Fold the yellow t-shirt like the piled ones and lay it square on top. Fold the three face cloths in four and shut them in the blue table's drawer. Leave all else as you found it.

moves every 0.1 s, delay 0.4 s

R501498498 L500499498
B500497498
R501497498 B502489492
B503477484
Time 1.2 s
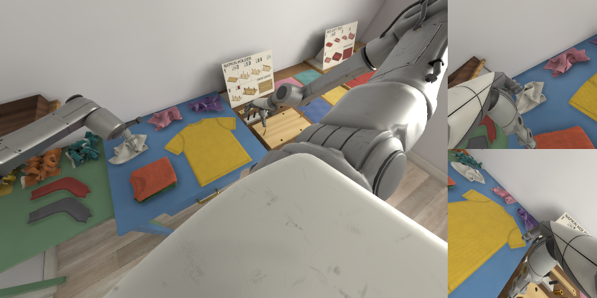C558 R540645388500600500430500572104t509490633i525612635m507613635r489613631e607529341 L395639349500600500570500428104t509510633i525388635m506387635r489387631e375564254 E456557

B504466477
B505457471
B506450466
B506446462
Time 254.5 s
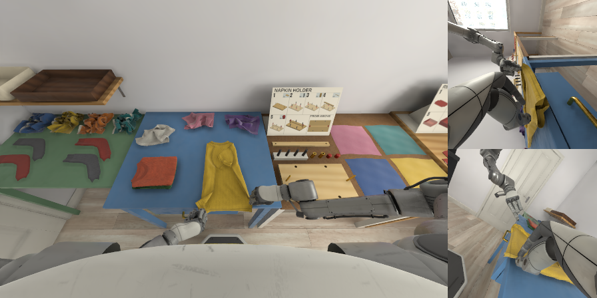C555 R533679301459591500409460507000t517543633i518558634m507548568r489547560e638590276 L472674291508558581401515500012t515469634i517430635m507453580r489457571e395620185 E500554

Rt501513495 L489489507487509506500t500501500e461481564
Rt501513495 L490491508486509504500
Rt501513495 L491493509486509501500
Rt501513495 L491494510486509498500t500501500i500499500
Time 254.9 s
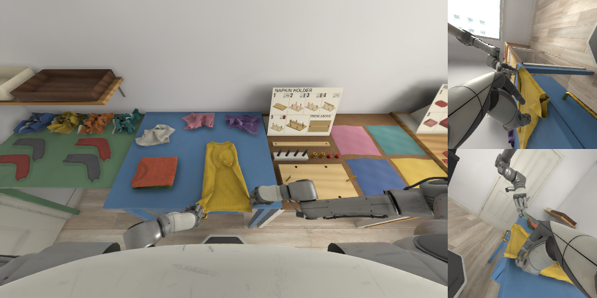C555 R533679301460591500409460507000t517543633i518558634m507548568r489547560e639590276 L468668293510572569401504511013t515470634i516429635m507453580r489457571e376616204 E500554

Rt501513495 L492495511485509497500
Rt501513495 L492495512485509497500
Rt501513495 L492495513485509497500
Rt501513495 L493496514485509497500
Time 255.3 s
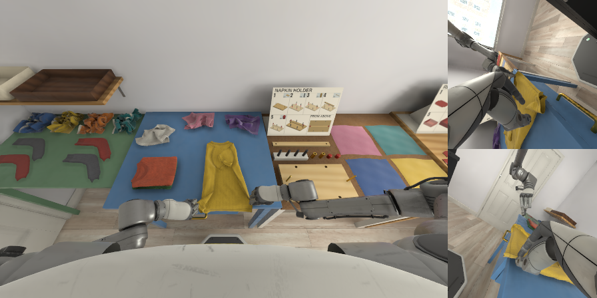C555 R533679301460591500409460507000t517543633i518558634m507548568r489547560e639590275 L464665295514584552403503523014t515470634i516429635m507453580r489457571e362606230 E500554

Rt501513495 L493498515484509498500
Rt501513495 L495497513488507498500
Rt501513495 L498497507494503499500
Rt501513495
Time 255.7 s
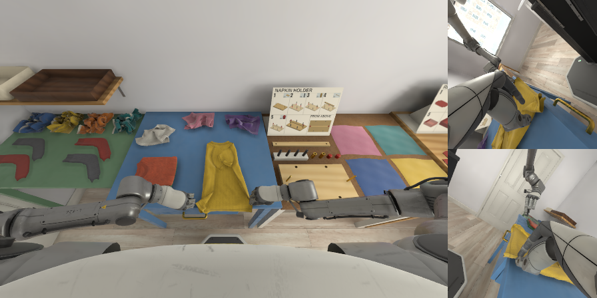C555 R533679301460592500409460507000t517543633i518558634m507548568r489547560e639590275 L461664299523592531407512534015t515471634i517428635m507453580r489457571e354589257 E500554

Rt501513495
Rt501513495
Rt501513495
Rt501513495
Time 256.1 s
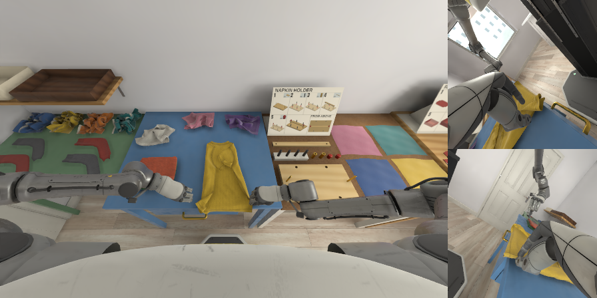C555 R533679300460591500409460507000t517543633i518558634m507548568r489547560e639589274 L458664302526595516410518539015t515471634i517428635m507453580r489457571e355576275 E500554

Rt501513495 L501500501
Rt501513495
Rt501513495
Rt501513495
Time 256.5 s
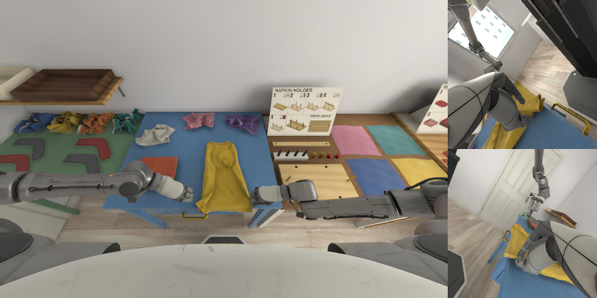C555 R533679301460591500409460507000t517543633i518558634m507548568r489547560e639590275 L459664303526595516410519539015t515471634i517428635m507453580r489457571e355576276 E500554

Rt501513495
Rt501513495 L501501499499500500500t500501500i500498500
Rt501513495 L505509500494501499500
Rt501513495 L509517501488501498500
Rt501513495 L511520503485502497500t500502500
Rt501513495 L510520503484502497500i500499500
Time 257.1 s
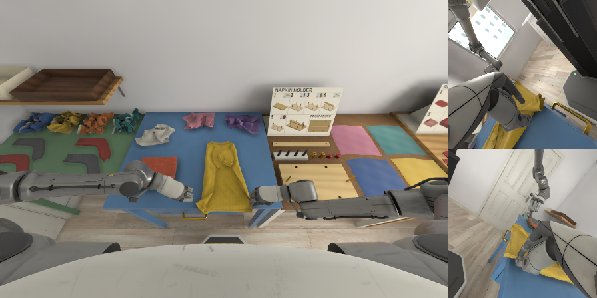C555 R533679301460591500409460507000t517543633i518558634m507548568r489547560e639590275 L459664303526595516410519539015t515471634i517428635m507453580r489457571e355576276 E500554

Rt501513495 L508519501487502497500
Rt501513495 L505520499491501498500t500501500
Rt501513495 L502521499495501499500
Rt501513495 L501521499
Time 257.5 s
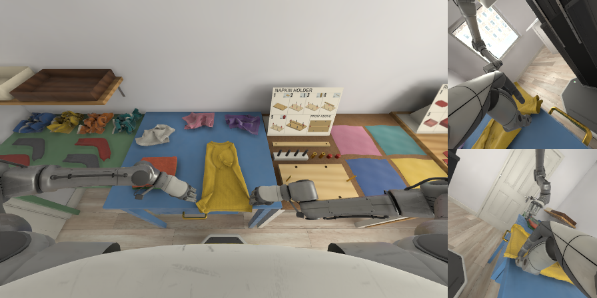C555 R533679301460592500409460507000t517543633i518558634m507548568r489547560e639590275 L462670303529596502411526537017t515472634i517426635m507453580r489457571e360581283 E500554

Rt501513495 L501514500
Rt501513495
Rt501513495
Rt501513495 Lt499504501
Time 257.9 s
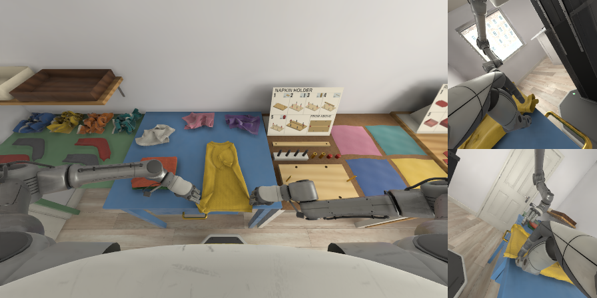C555 R533679300460591500409460507000t517543633i518558634m507548568r489547560e639590275 L464679303532594487413535535019t515473634i517425635m507453580r489457571e366591285 E500554

Rt501513495
Rt501513495 L501502498t500502501i500501500
Rt501513495 L503502498t500497499i500505499m500500499r500500499
Rt501513495 L504503498t501492498i501510498m500500496r500500497
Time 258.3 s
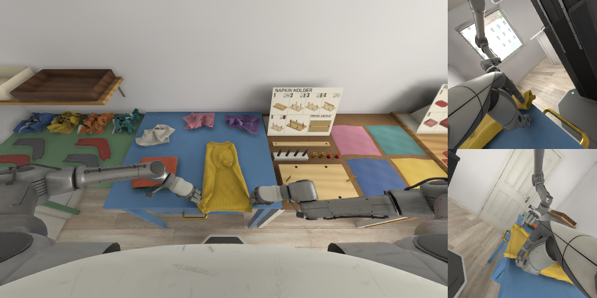C555 R533679301460591500409460507000t517543633i518558634m507548568r489547560e639590275 L465682304532594487413534535016t515471634i517425635m507453580r489457571e368593285 E500554

Rt501513495 L505503497t501486496i502515496
Rt501513495 L504502497t500491498i501510497m500500497r500500497
Rt501513495 L504501498t500491498i501509498m500500497r500500497
Rt501513495 L503500498t499497500i500502500m500500497r500500497e502499504
Rt501513495 L503500498t499494499i500505499m500500497r500500497
